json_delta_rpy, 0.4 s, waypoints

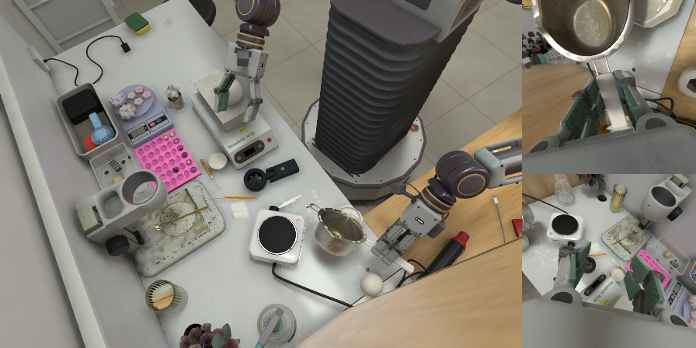R 629 -45 1011, 66 27 -70, 37 -93 0, 67. L 594 416 877, 70 -1 -72, -71 -11 -69, 26. Camera 872 390 1659, -24 -37 -90, -73 68 -9

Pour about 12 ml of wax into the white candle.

{"right": {"position": {"x": -0.1, "y": -0.2, "z": 0.1}}, "left": {"position": {"x": -0.1, "y": -0.1, "z": 0.5}, "rotation": {"roll": -0.3, "pitch": -0.2, "yaw": 0.0}, "grip": 0.00}}
